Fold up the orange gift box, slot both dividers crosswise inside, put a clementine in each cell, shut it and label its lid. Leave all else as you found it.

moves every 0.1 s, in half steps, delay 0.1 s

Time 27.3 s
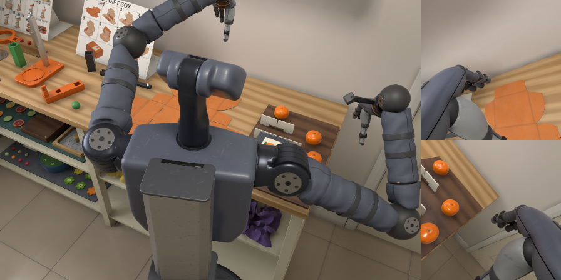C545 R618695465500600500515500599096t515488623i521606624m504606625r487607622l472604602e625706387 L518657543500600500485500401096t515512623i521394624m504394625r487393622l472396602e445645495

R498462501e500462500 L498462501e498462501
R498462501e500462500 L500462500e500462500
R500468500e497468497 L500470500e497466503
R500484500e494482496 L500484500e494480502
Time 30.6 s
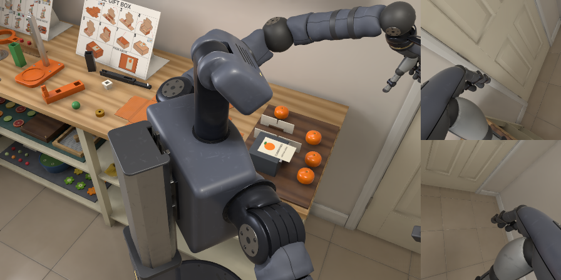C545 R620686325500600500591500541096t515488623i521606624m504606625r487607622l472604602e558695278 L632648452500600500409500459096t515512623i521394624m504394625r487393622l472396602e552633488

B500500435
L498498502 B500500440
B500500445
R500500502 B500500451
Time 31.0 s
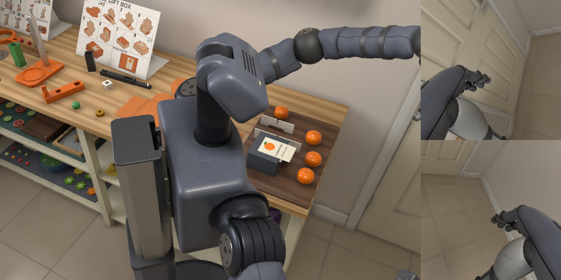C545 R604686300500600500598500522096t515488623i521606624m504606625r487607622l472604602e533695267 L641648422500600500402500478096t515512623i521394624m504394625r487393622l472396602e570633474

L500500502 B500500458
B500500464
L500500504 B500500471
R500498502 B500500478
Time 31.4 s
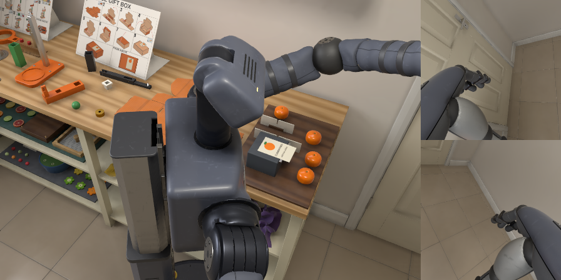C545 R590686286500600500600500508096t515488623i521606624m504606625r487607622l472604602e515695263 L644648402500600500400500492096t515512623i521394624m504394625r487393622l472396602e581633463

B500500485
R503500504 L499500504 B500500492
B497500498
L500500502 B488500501
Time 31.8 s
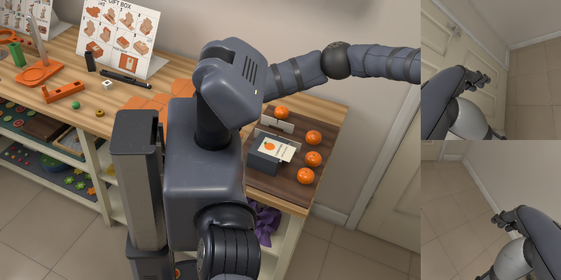C545 R585686281500600500600500503096t515488623i521606624m504606625r487607622l472604602e509695261 L644648394500600500400500497096t515512623i521394624m504394625r487393622l472396602e584633458

B476500501
B464500500
B454500500
R492496500 B447500500
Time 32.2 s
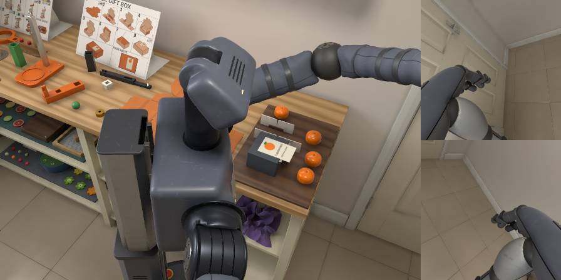C545 R576686281500600500600500503096t515488623i521606624m504606625r487607622l472604602e499695261 L636649394499600500400499497096t515512623i521394624m504394625r487393622l472396602e574633458

B441500500
B438500500
B437500500
B438500500
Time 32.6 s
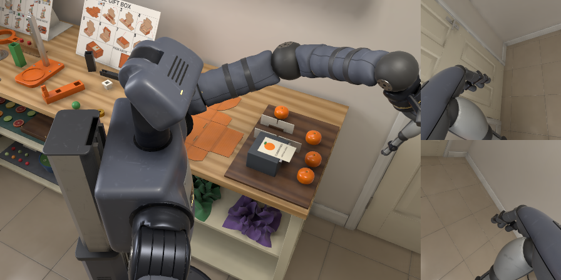C545 R550686280500600500600500503096t515488623i521606624m504606625r487607622l472604602e474695260 L609648393500600500400500497096t515512623i521394624m504394625r487393622l472396602e549633457

B442500500
B448500500
B456500500
B466500500
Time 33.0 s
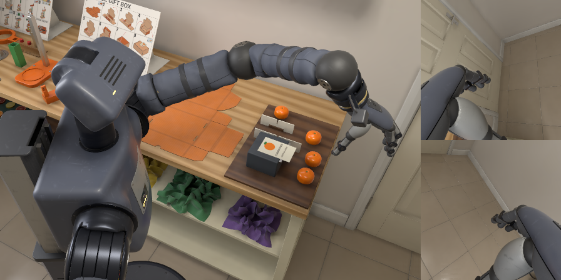C545 R523686279501600500600499503096t515488623i521606624m504606625r487607622l472604602e448695259 L582647392500600500400500497096t515512623i521394624m504394625r487393622l472396602e523633456

B478500500
B489500500
B498500503
B501500512
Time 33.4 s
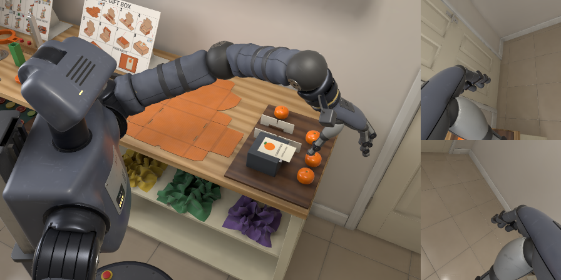C545 R512686279501600500600499503096t515488623i521606624m504606625r487607622l472604602e437695259 L571647392500600500400500497096t515512623i521394624m504394625r487393622l472396602e512633456

B501500524
L499500504 B500500535
R497496505 B500500544
R500498504 L499498504 B499500552
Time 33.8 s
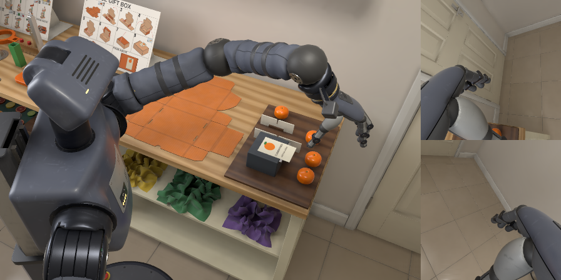C545 R521686285500600500600500510096t515488623i521606624m504606625r487607622l472604602e446695260 L572648402500600500400500490096t515512623i521394624m504394625r487393622l472396602e508633462

L500500504 B500500560
B500500566
R500500502 B500500571
B500500575
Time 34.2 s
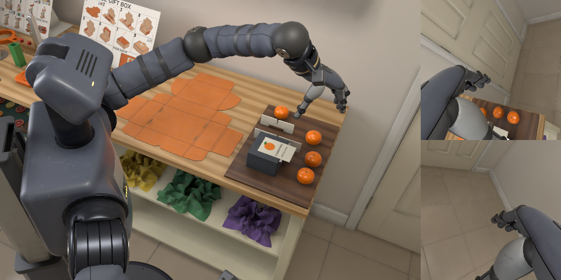C545 R538686305500600500596500528096t515488623i521606624m504606625r487607622l472604602e469694267 L567648430500600500404500472096t515512623i521394624m504394625r487393622l472396602e493633477

R498498502 B500500577
B500500577
R500500502 B500500576
B500500574
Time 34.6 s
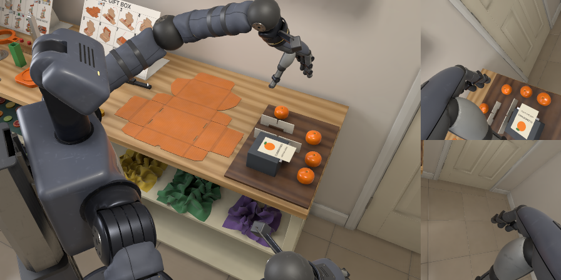C545 R555686336500600500587500549096t515488623i521606624m504606625r487607622l472604602e497694282 L554648463500600500413500451096t515512623i521394624m504394625r487393622l472396602e471634492

B500500569
B500500563
R499500497 B500500556
B500500548
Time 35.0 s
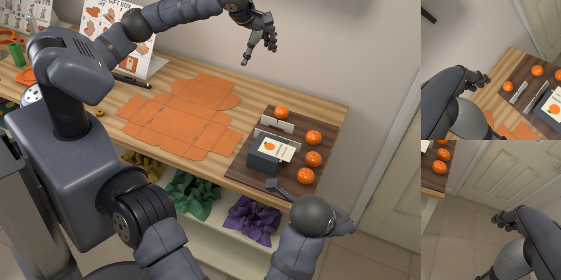C545 R563686366500600500574500567096t515488623i521606624m504606625r487607622l472604602e518694301 L535648490500600500426500433096t515512623i521394624m504394625r487393622l472396602e448634500

R499500497 B500500539
L501500498 B500500529
R500500497 B500500518
L502500497 B500500508
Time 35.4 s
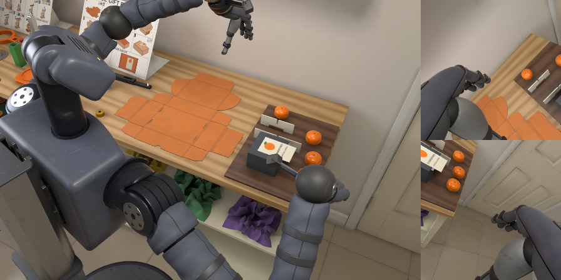C545 R565686384500600500565500576096t515488623i521606624m504606625r487607622l472604602e528694314 L522648504500600500435500424096t515512623i521394624m504394625r487393622l472396602e434634503

R501500496
hold
hold
hold
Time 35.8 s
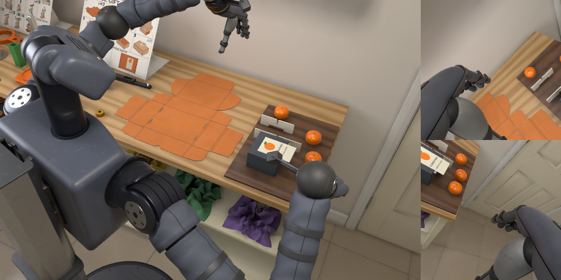C545 R565686385500600500564500577096t515488623i521606624m504606625r487607622l472604602e529695316 L521648505500600500436500423096t515512623i521394624m504394625r487393622l472396602e433634503

E501500
E516500
E545501
E577502
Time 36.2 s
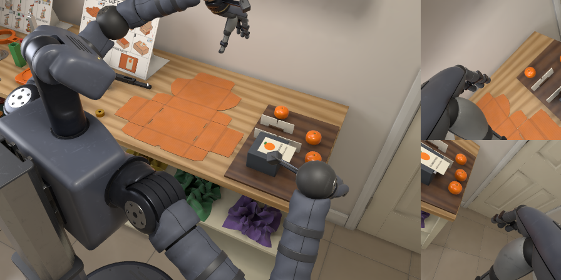C545 R565686385500600500564500577096t515488623i521606624m504606625r487607622l472604602e529695316 L521648505500600500436500423096t515512623i521394624m504394625r487393622l472396602e433634503

E598502
E599502
E580502
E548501
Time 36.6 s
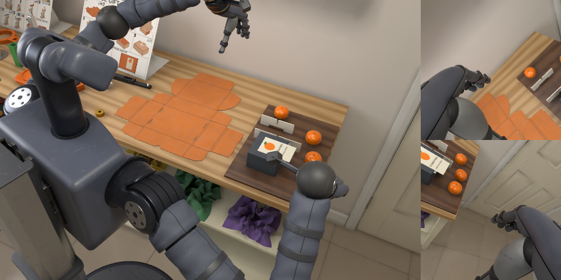C545 R565686385500600500564500576096t515488623i521606624m504606625r487607622l472604602e529695315 L521648505500600500436500423096t515512623i521394624m504394625r487393622l472396602e433634503

hold
hold
hold
hold
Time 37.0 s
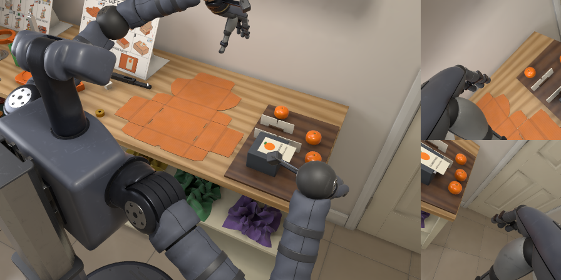C545 R565686385500600500564500576096t515488623i521606624m504606625r487607622l472604602e529695315 L521648505500600500436500423096t515512623i521394624m504394625r487393622l472396602e433634503

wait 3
L500504504497502499500
L498512511495504498500
L494524524492508497500
L490536536490512495500e477542530
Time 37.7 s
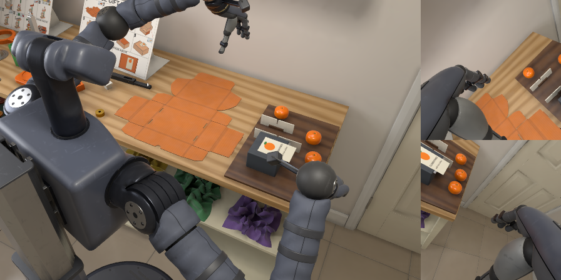C545 R565686385500600500564500577096t515488623i521606624m504606625r487607622l472604602e529695316 L521649506501600498434499424096t515512623i521394624m504394625r487393622l472396602e432635504

L486544548487516494500e475562535
L480554559484518491500e462572540
L473564568484516487500e452580542
L463570576487516484500e442588540
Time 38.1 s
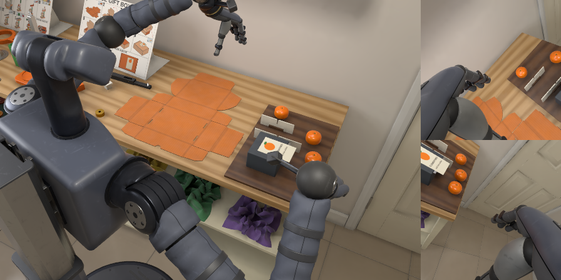C545 R565686385500600500564500576096t515488623i521606624m504606625r487607622l472604602e529695316 L518659516505599488426495433096t515512623i521394624m504394625r487393622l472396602e426647512

Re500502500 L451576583489514483500e428592535
L439582590493510481500e418594527
L425584595499508481500e408594518
L413584596506506483500e402590508
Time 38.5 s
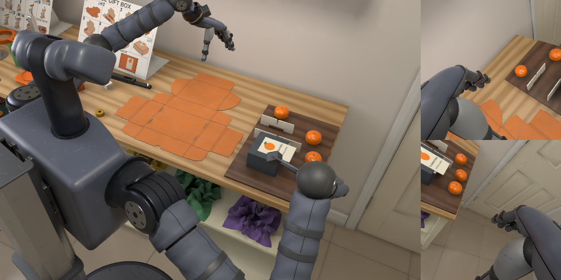C545 R565686385500600500564500577096t515488623i521606624m504606625r487607622l472604602e529695316 L508676534516597479419500441096t515512623i521394624m504394625r487393622l472396602e410667520

L403580593509502484500e399578499
L395574588514498486500e396566491
L387566580520496490500e397554484
L388556571522496496500e404542479
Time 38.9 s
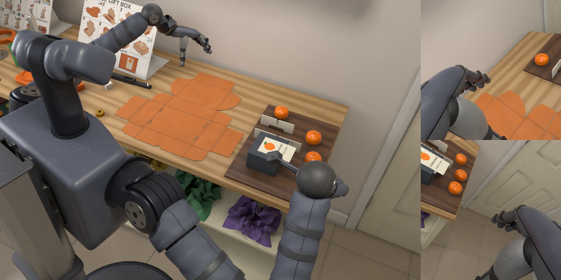C545 R565686386500600500564500577096t515488623i521606624m504606625r487607622l472604602e529695316 L488693555527595486419515443096t515512623i521394624m504394625r487393622l472396602e388685520

L393544563523498500500e414528478
L403534553524498501500e422518477
L413524542523498504500e431508477
L426518531519498505500e445504480
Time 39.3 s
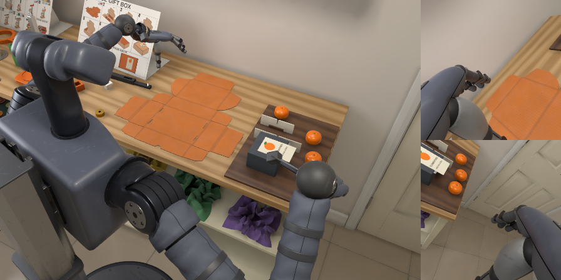C545 R565686386500600500564500577096t515488623i521606624m504606625r487607622l472604602e529695316 L464704570529595503421527445096t515512623i521394624m504394625r487393622l472396602e368692515

L444510522515498505500
L462506517512498504500
L480504510
L493502503
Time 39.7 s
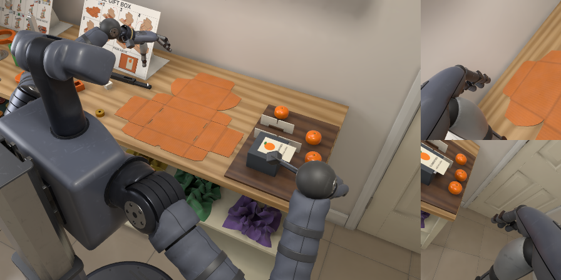C545 R565686385500600500564500577096t515488623i521606624m504606625r487607622l472604602e529695316 L451706576526595516420531448096t515512623i521394624m504394625r487393622l472396602e358692511

hold
hold
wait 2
R503500501
R508500503504498500500
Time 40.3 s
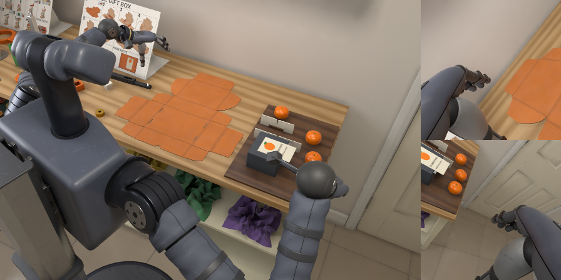C545 R565686385500600500564500576096t515488623i521606624m504606625r487607622l472604602e529695316 L450706577526595517420531448096t515512623i521394624m504394625r487393622l472396602e357692511

R513500506506496500500e502512510
R518500508509494501500e505518518
R524500512511494500500e506520521
R531500518514492499500e508522525
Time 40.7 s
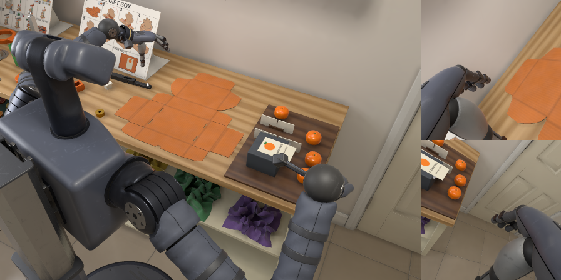C545 R568686387500600506562496579096t515488623i521606624m504606625r487607622l472604602e530697318 L450706576526595517420531448096t515512623i521394624m504394625r487393622l472396602e357692511

R535500523517490500500e510526531
R536500527519488499500e510528537
R541500533520488496500e513528544
R543500544519486495500e516526552
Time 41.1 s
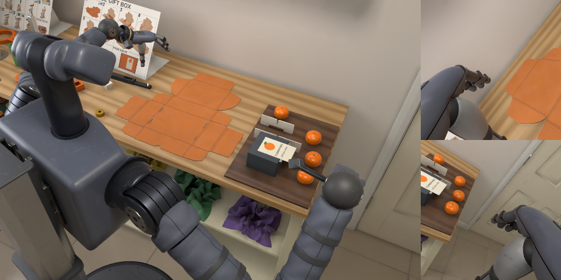C545 R576686393499598519555485582096t515488623i521606624m504606625r487607622l472604602e532702324 L450706576526595517420531448096t515512623i521394624m504394625r487393622l472396602e357692511

R544498554521484494500e519524559
R545500566524482495500e520524567
R540510587523482500500e521524577
R530524617521484505500e519522589
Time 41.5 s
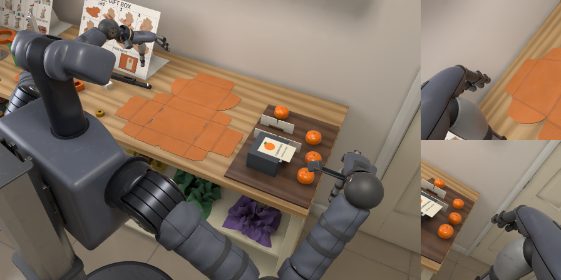C545 R586686407499594535544470585096t515488623i521606624m504606625r487607622l472604602e536707337 L450706576526595517420531448096t515512623i521394624m504394625r487393622l472396602e357692511

R515538644517488511500e514522597
R495546663513488516500
R473546674508486516500
R457538677505486513500
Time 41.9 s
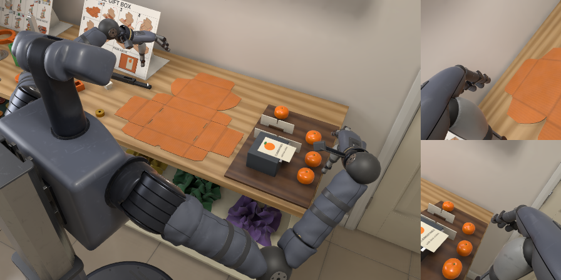C545 R588694440485589544537464586096t515488623i521606624m504606625r487607622l472604602e540711358 L450706577526595517420531448096t515512623i521394624m504394625r487393622l472396602e357692511

R441528680501486508500e499494603
R427520676500486504500e497484598
R415514668498484501500e493478597
R408510656496484495500e489474594
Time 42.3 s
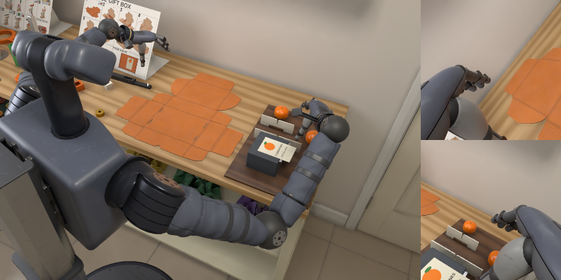C545 R573700479475588541529466590096t515488623i521606624m504606625r487607622l472604602e540710382 L450706577526595517420531448096t515512623i521394624m504394625r487393622l472396602e357692511

R404506645496486491500e485470589
R401502631498488488500e482468582
R403500615497488486500e482464576
R410498599496488484500e481462567
